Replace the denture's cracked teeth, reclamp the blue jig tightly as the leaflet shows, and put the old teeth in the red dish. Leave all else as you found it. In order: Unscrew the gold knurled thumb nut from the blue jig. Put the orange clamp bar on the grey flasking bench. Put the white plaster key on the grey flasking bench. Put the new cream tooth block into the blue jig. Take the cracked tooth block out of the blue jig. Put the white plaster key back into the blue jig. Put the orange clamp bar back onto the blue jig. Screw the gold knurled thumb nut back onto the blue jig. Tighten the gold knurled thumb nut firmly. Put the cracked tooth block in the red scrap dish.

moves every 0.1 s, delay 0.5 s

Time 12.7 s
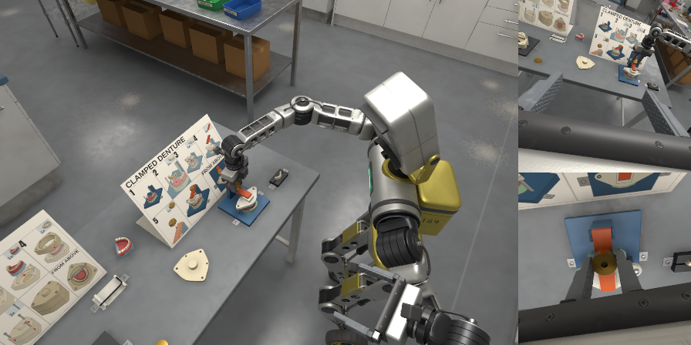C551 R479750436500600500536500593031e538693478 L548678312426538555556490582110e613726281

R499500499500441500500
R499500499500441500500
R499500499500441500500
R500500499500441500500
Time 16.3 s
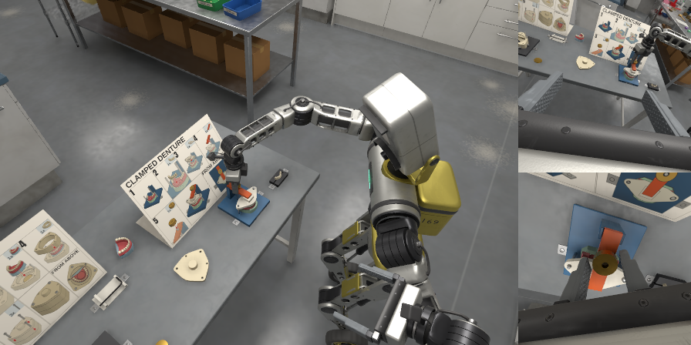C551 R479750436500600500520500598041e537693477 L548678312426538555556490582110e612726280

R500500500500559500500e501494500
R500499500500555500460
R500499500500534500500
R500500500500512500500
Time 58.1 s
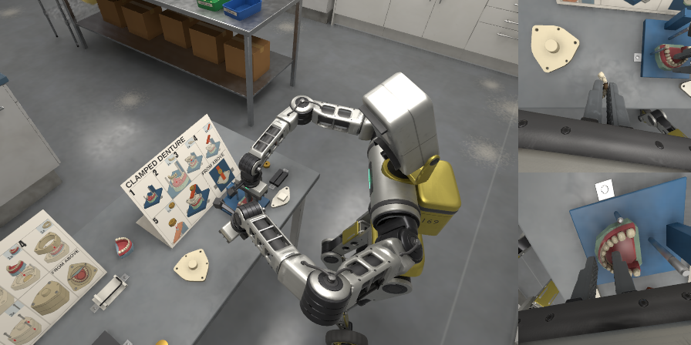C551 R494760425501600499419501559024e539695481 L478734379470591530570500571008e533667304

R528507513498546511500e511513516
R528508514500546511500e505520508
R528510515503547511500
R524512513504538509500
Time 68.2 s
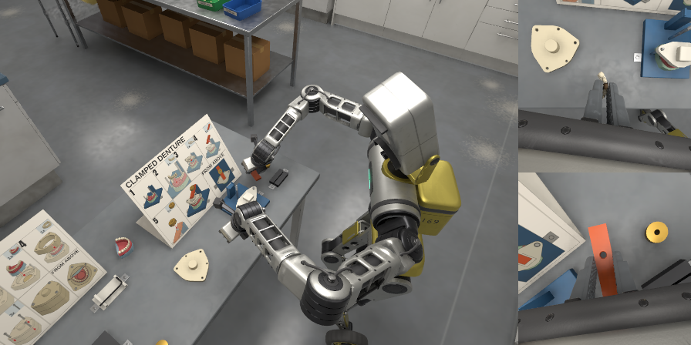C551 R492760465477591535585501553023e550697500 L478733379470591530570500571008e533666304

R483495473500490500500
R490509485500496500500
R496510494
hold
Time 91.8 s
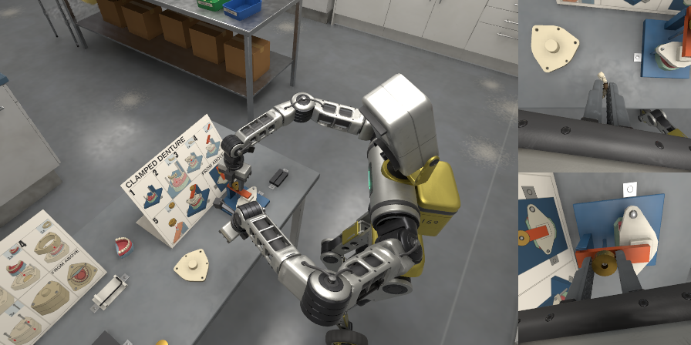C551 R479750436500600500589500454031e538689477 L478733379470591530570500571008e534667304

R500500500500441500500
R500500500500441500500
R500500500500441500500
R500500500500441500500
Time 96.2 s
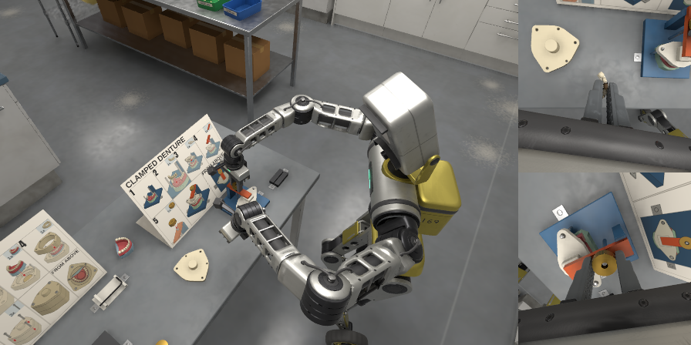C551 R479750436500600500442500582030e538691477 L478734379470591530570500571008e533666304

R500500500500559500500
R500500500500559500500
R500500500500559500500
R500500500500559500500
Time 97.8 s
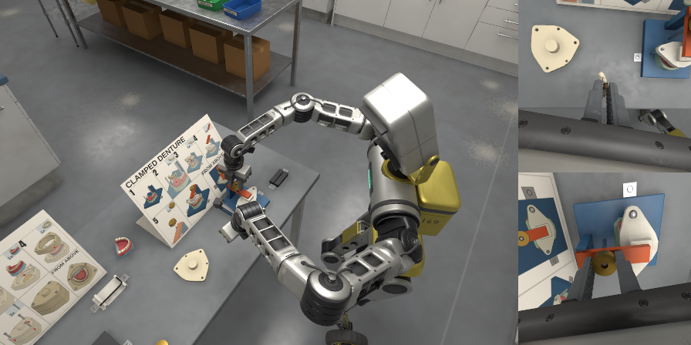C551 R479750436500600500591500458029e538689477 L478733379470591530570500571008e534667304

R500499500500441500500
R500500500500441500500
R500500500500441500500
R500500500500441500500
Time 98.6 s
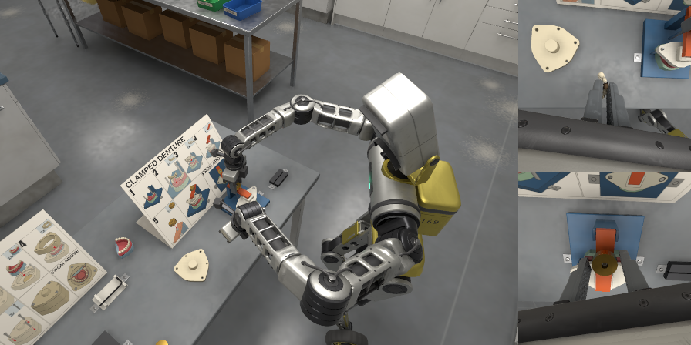C551 R479750436500600500522500598041e538691477 L478733379470591530570500571008e534667304

R500500500500441500500
R500500500500441500500
R500500500500441500500
R500500500500441500500
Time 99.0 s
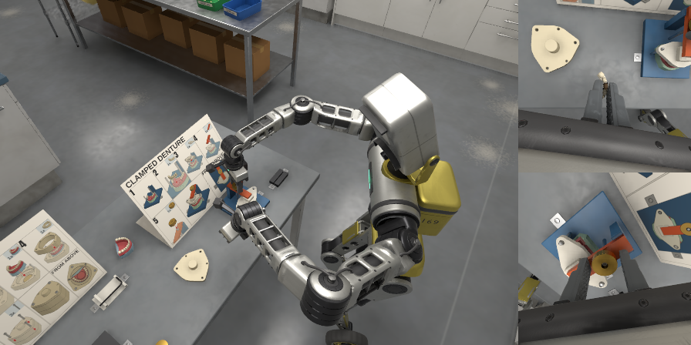C551 R479750436500600500438500578041e538692477 L478733379470591530570500571008e534667304

R500500500500441499500
R500500500500441499500
R500501499500441500500e500499500
R500501500500441500500
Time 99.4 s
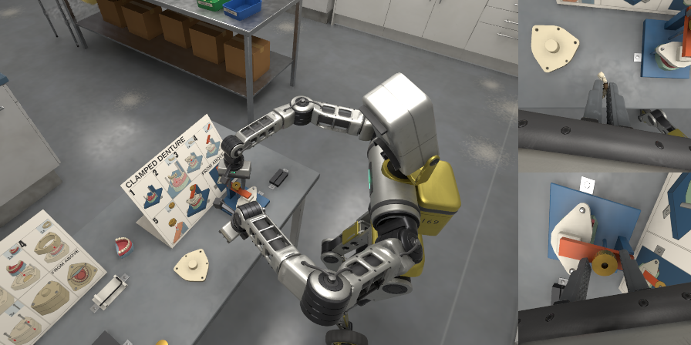C551 R479750436500600500400500500041e538693478 L478733379470591530570500571008e534667304

R500500500500441500500
R500500500500445500460
R500499500500466500500
R500500500500488500500
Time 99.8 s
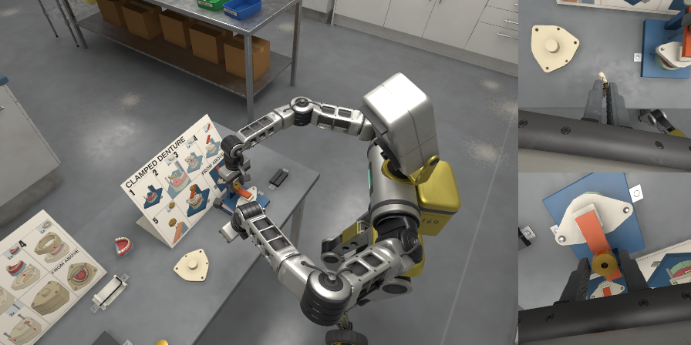C551 R479750436500600500438500422041e537693477 L478733379470591530570500571008e534667304

hold
R500500500500504500500
R500500500500525500500
R500500500500548500500
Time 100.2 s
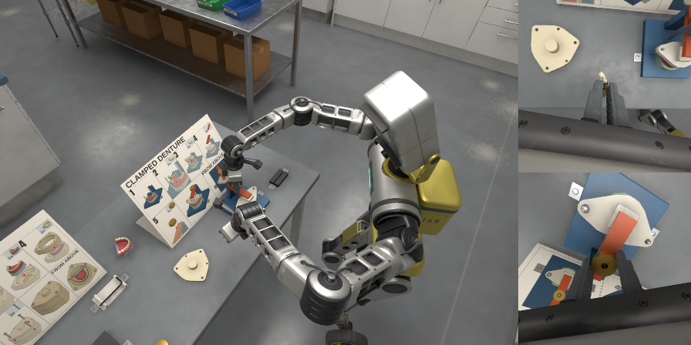C551 R479751436500600500515500401031e538693478 L478734379470591530570500571008e533666304

R500500500500558500500
R500500500500559500500
R500500500500559500500
R500500500500559500500
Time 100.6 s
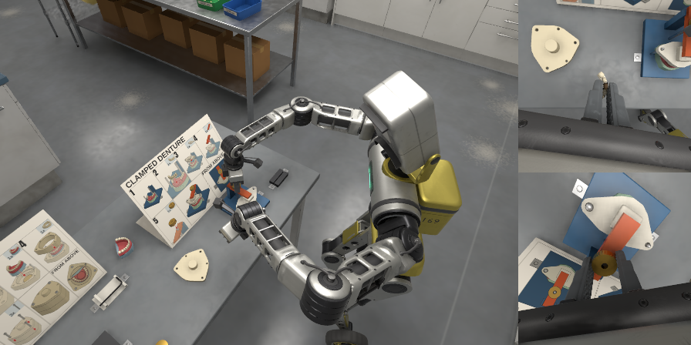C551 R479751436500600500513500401031e538693478 L478733379470591530570500571008e533666304

R500500500500559500500e501495500
R500500500500559500500
R500500500500559500500
R500500500500559500500
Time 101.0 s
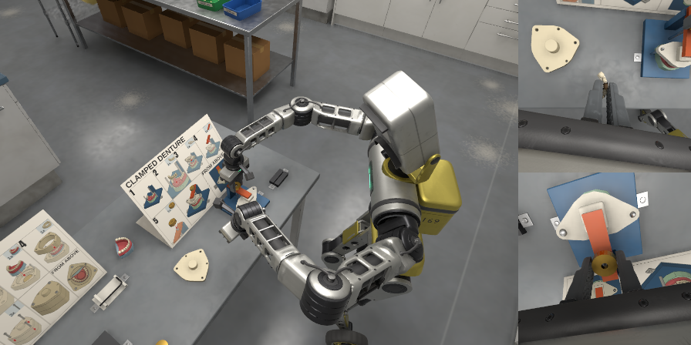C551 R479751436500600500433500426031e537693477 L478733379470591530570500571008e533666304

R500500500500559500500
R500500500500559500500
R500500500500559500500
R500500500500559500500
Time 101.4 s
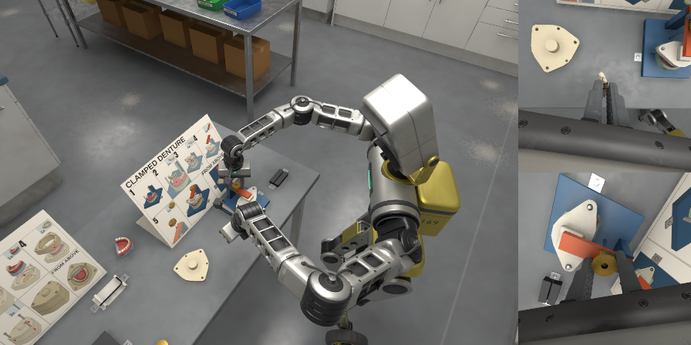C551 R479751436500600500400500506031e538692477 L478734379470591530570500571008e534667304

R500500500500559500500
R500500500500559500500
R500500500500559500500
R500500500500559500500
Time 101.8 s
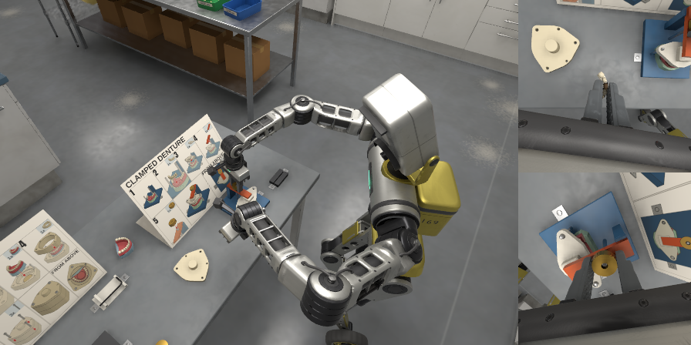C551 R479751436500600500442500582031e538692477 L478733379470591530570500571008e534667304

R500500500500560500500
R500500500500560500500
R500500500500559500500
R500500500500555500500
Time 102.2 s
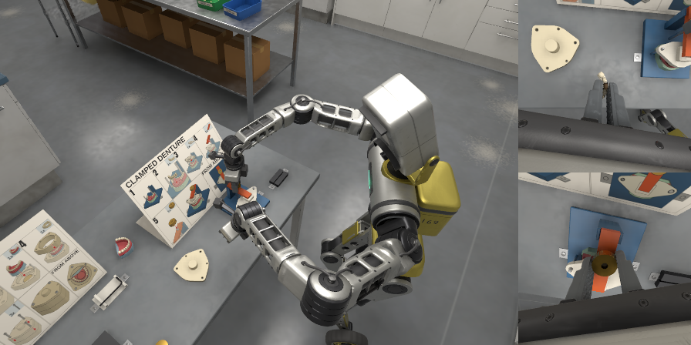C551 R479751436500600500528500596031e538691478 L478733379470591530570500571008e534667304

R500500500500535499500
R500500500500513499500
hold
hold
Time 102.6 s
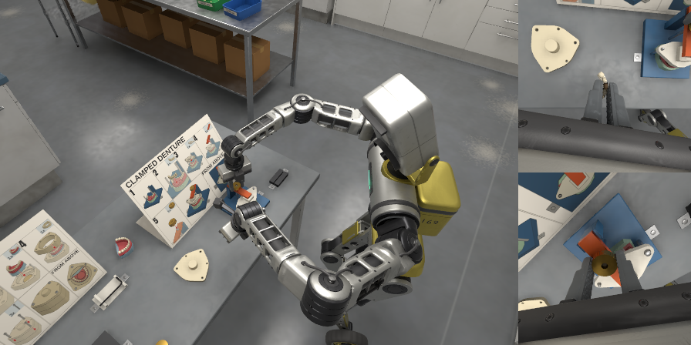C551 R479751436500600500593500538031e538690477 L478734379470591530570500571008e534667304

R500500500500525500500
R500500500500546500500
R500500500500533500500
R500500500500513500500
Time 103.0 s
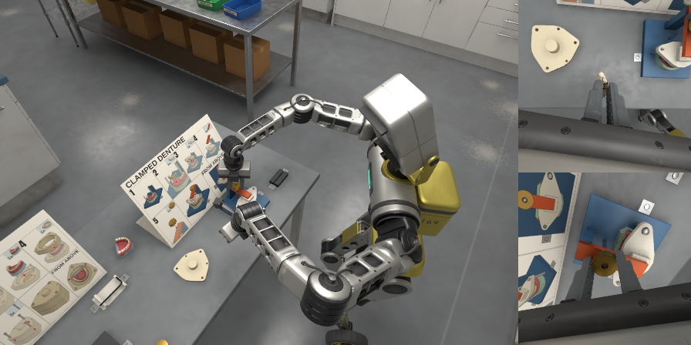C551 R479751436500600500600500497030e538690477 L478733379470591530570500571008e534667304

hold
hold
R500500500500482500512
R500500500500462500500
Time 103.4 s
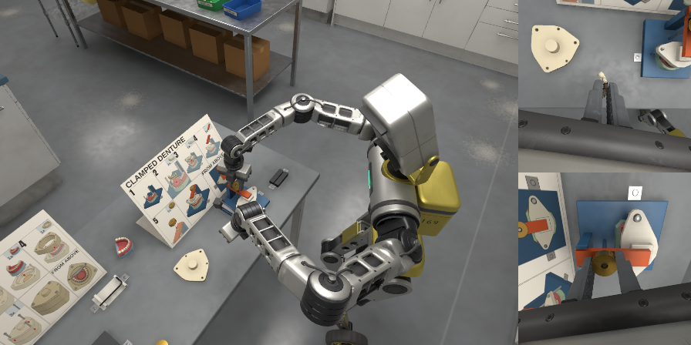C551 R479751436500600500591500459029e538690477 L478733379470591530570500571008e534667304

R500500500500453500500
R500500500500452500500
R500500500500452500500
R500500500500452500500
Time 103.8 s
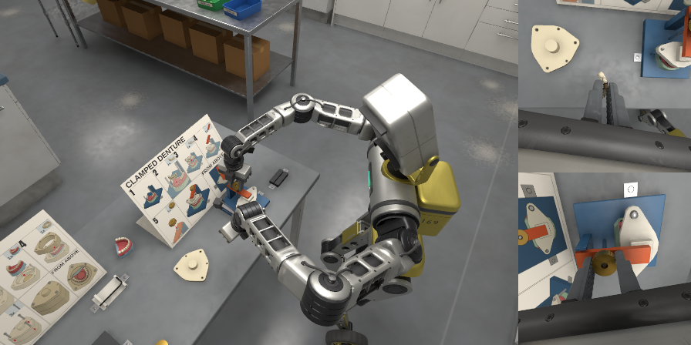C551 R479751436500600500591500458029e538689477 L478733379470591530570500571008e534667304

R500500500500452500500
R500500500500456500460
R500500500500473500500
R500500500500490500500
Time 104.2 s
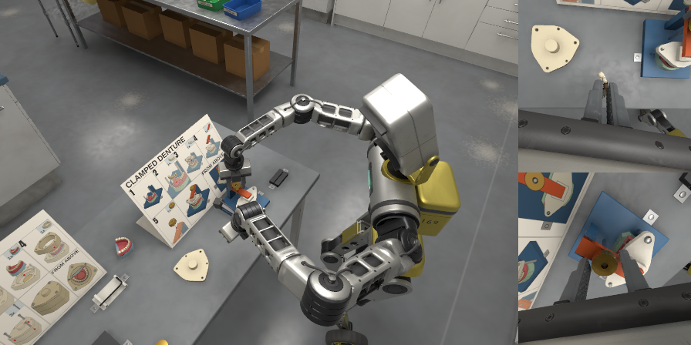C551 R479751436500600500596500527041e538690477 L478733379470591530570500571008e534667304

hold
R500500500500504500500
R500500500500525500500
R500500500500548500500e500496500
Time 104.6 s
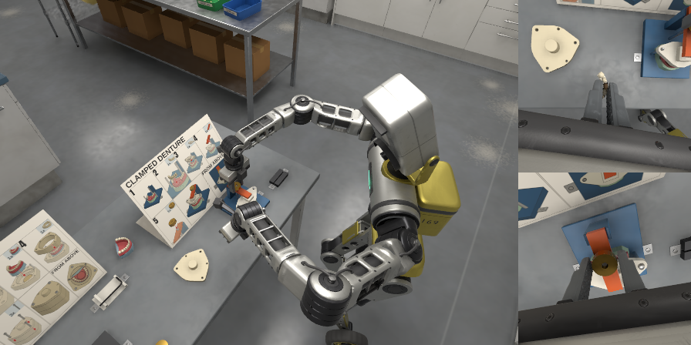C551 R479751436500600500559500581031e538691477 L478733379470591530570500571008e534667304

R500500500500559500500
R500500500500556500500
R500500499500535500500
R500500500500514500500
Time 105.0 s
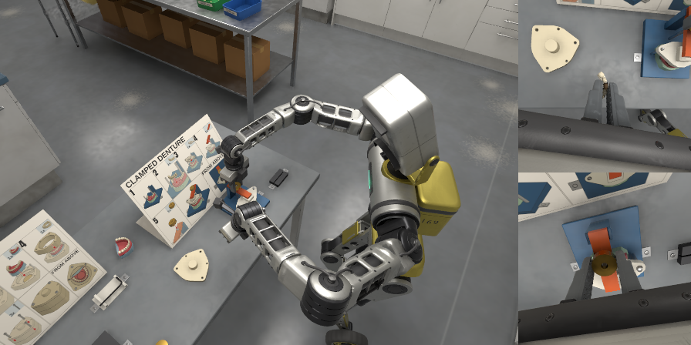C551 R479751436500600500561500579031e538691477 L478733379470591530570500571008e534667304

hold
hold
hold
hold
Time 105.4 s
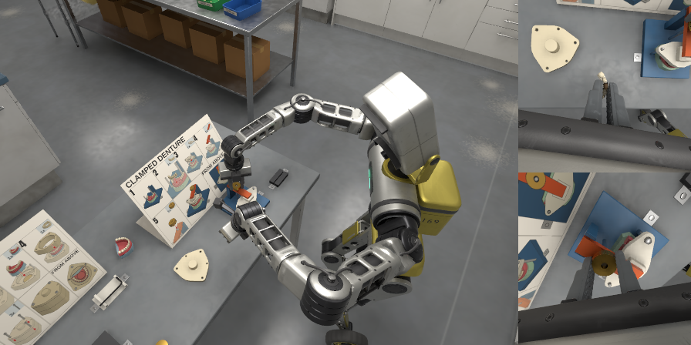C551 R479751436500600500599500514030e538690477 L478734379470591530570500571008e533666304

R500500501500502500516
hold
hold
hold
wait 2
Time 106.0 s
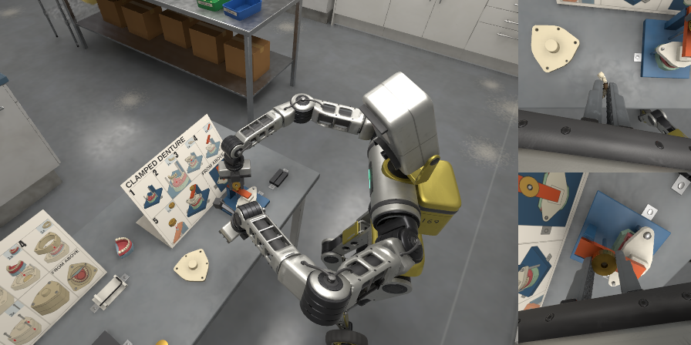C551 R479751436500600500600500510030e538690477 L478734379470591530570500571008e533666304

R500495499
R500485500
R502475507501498500524
R505468519503496500500
R508467531505494500500
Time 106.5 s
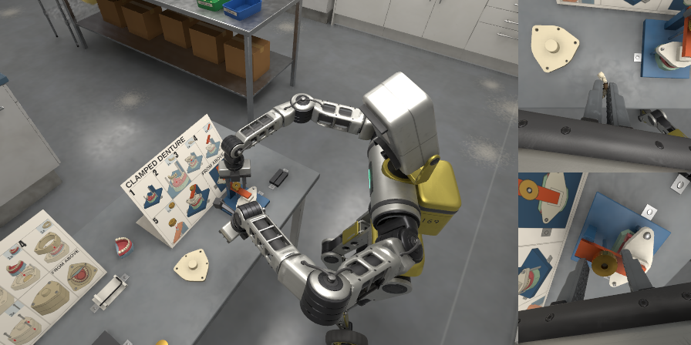C551 R479751436500600500600500508046e538690478 L478733379470591530570500571008e533666304

R510471540507490501500
R510475545508488501500
R509477548509487501500
R506477548509487502500
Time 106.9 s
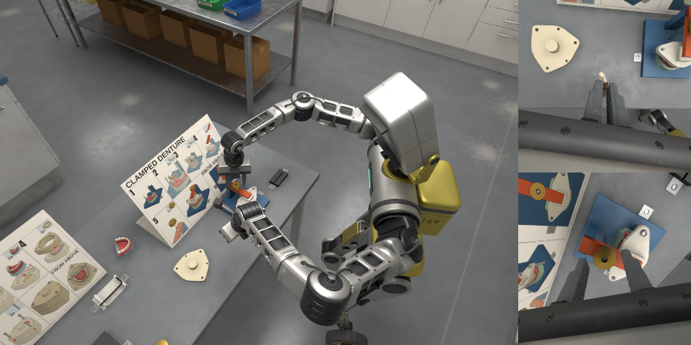C551 R479745437500600500600500509051e538687478 L478734379470591530570500571008e533666304

R503477548509487503500
R500477549509487503500e518487518
R496477548508488503500
R492476547508488504500
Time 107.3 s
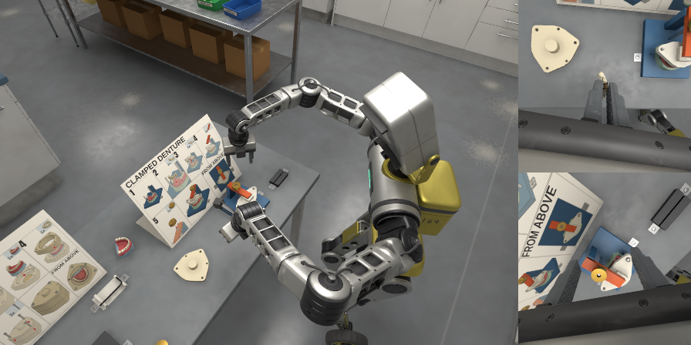C551 R483732453497599510597500523070e544679488 L478733379470591530570500571008e533666304

R489476547508487505500
R487477547507488505500
R485477546507489504500
R486480539505491503500
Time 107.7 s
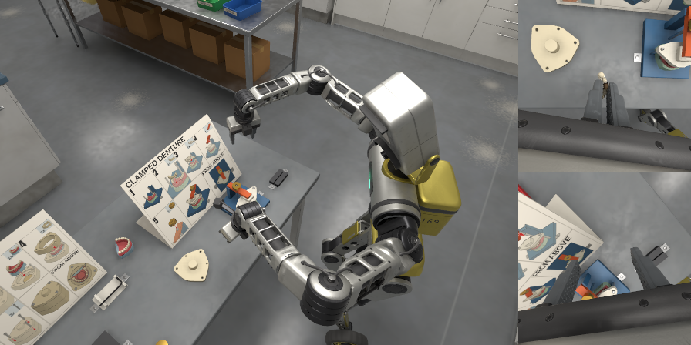C551 R484721475490597522591500542070e552674498 L478734379470591530570500571008e533666304

R489485530503495502500
R494490519
R497496507
R499499501500500501500
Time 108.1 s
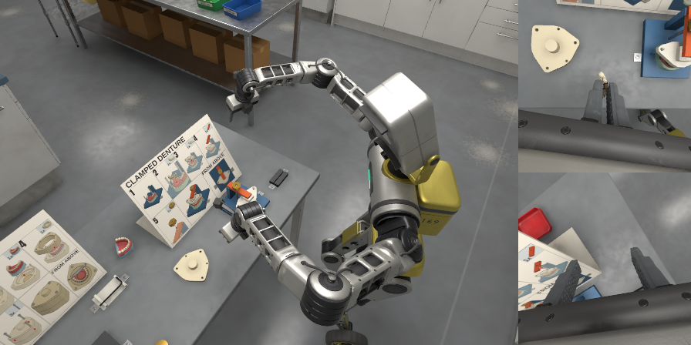C551 R479711496478593529581500558070e558671504 L478733379470591530570500571008e534667304

hold
hold
R510502497
R523504494
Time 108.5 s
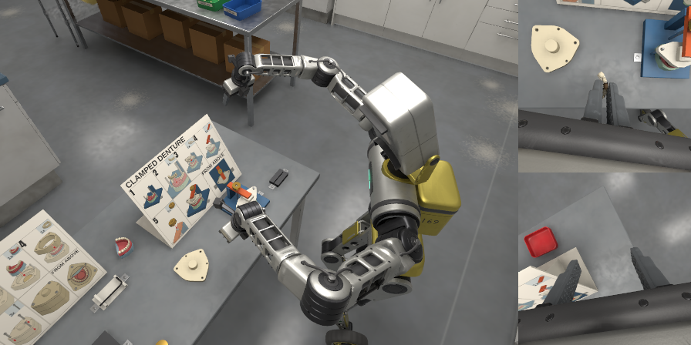C551 R475704509473591532576499565070e559670504 L478733379470591530570500571008e534667304

R536506492
R544508490499499499500
R547509489e536503523
R548509489499499498500
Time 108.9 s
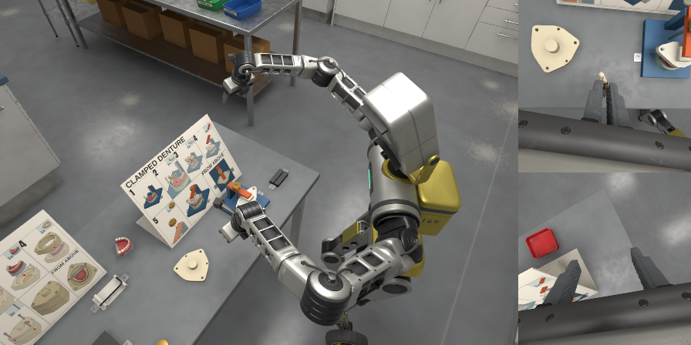C551 R474704510473591532576500565070e559670504 L478733379470591530570500571008e533667304

R549509489498498498500
R549509488
R549509488499499498500
R549509489499499498500
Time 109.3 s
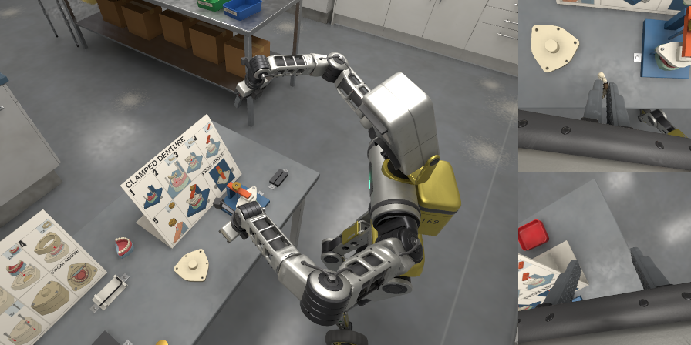C551 R489706507472591532575500566070e570672514 L478733379470591530570500571008e533667304

R548509489498499498500
R546509489
R537507491
R527505494
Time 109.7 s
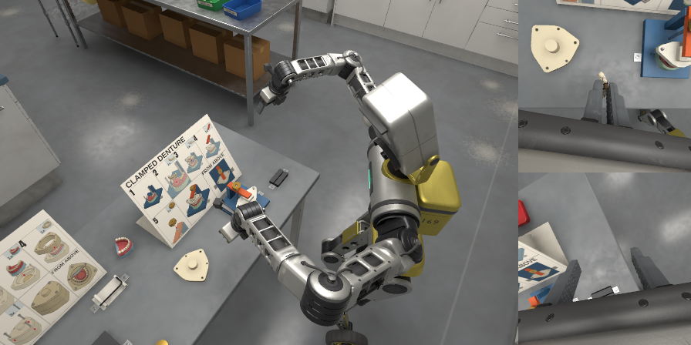C551 R510710502472591530574501567070e585675522 L478733379470591530570500571008e534667304

R514502497
hold
hold
R500501500500499499500
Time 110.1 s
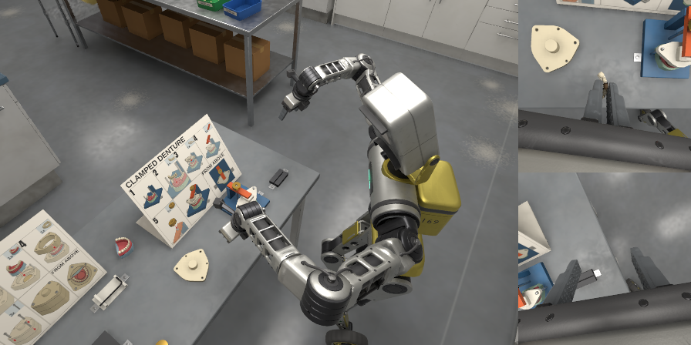C551 R531714497473592528573501568070e599682527 L478733379470591530570500571008e534667304

hold
R500500500
hold
B500500497
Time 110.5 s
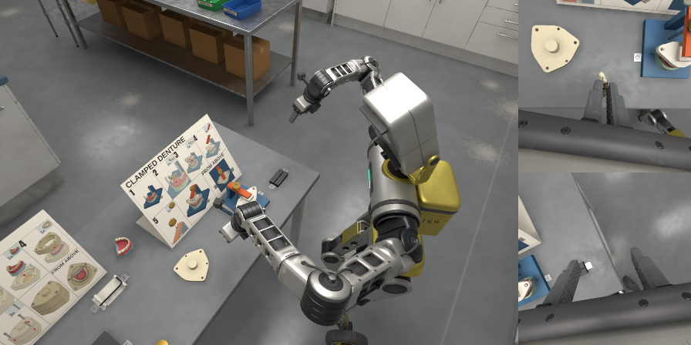C551 R538715496474592528573500568070e603684528 L478733379470591530570500571008e534667304

B500500492
B500500487
B500500482
B500500477
L500500501 B500500472
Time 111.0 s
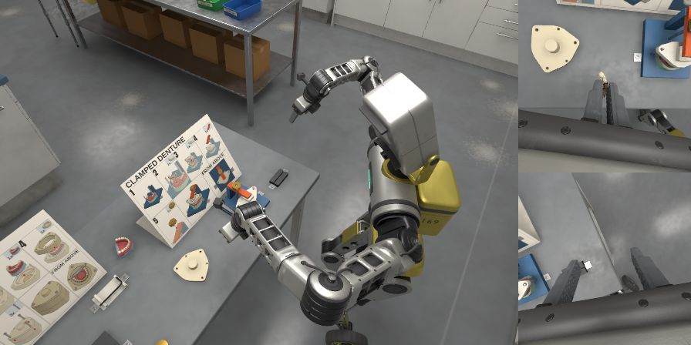C551 R538715496474593528572500569070e603684528 L478733379470591530570500571008e534667304

B500500467
R501500500 B500500463
B500500458
B500500453
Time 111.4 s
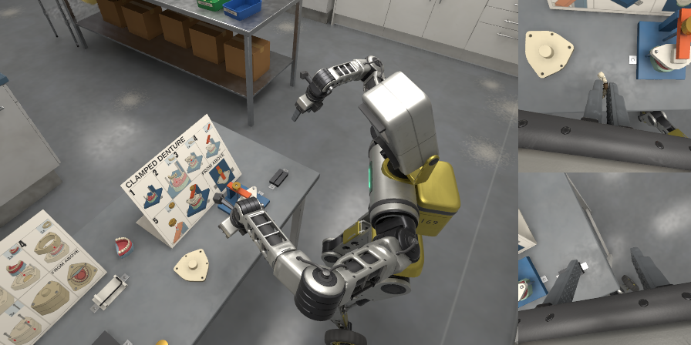C551 R542715498475593529575500566070e608684528 L478733384471591531573500568008e530667307

R500500501 B500500449
B500500445
R500500500500501500500 B500500441
L500500501 B500500437
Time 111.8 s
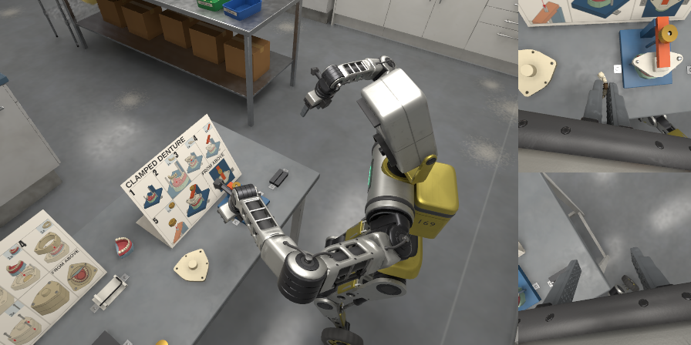C551 R552715505478593531581500558070e621684527 L477734397474591534579500561008e522667316

R501500500 B500500434
B500500431
B500500428
B500500425
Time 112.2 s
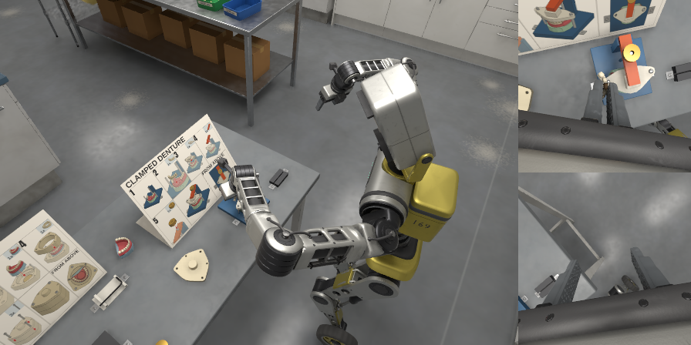C551 R570715513483593534589500545070e641684524 L479734418480591537588500548008e510667331

B500500422
B500500420
B500500419
B500500418
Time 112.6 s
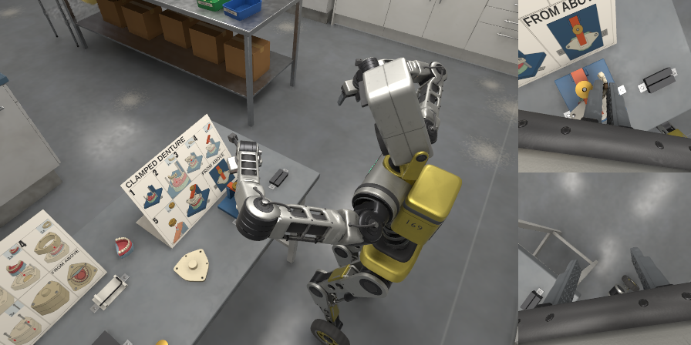C551 R594715519491593537597500525070e667684515 L486734445488591540596500529008e499667353

B500500417
B500500416
B500500415
B500500415
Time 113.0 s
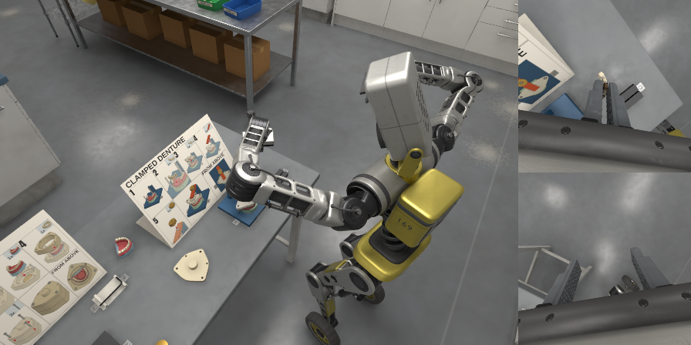C551 R623715519499593538600500502070e693684499 L501734473498591542600500506008e491667381

B500500416
B500500416
B500500417
B500500418
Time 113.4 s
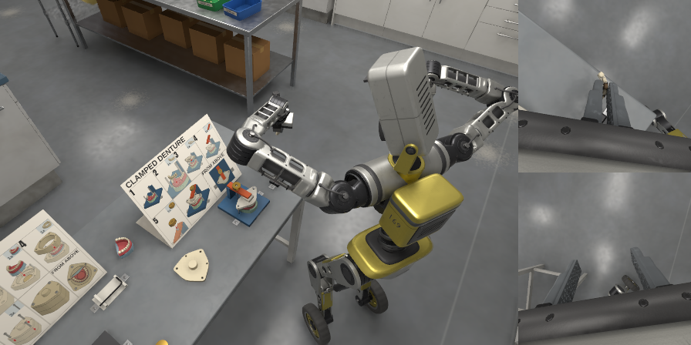C551 R654715512509593537597500476070e716684475 L524734499508591541598500480008e491667412

B500500419
B500500421
B500500423
B500500426
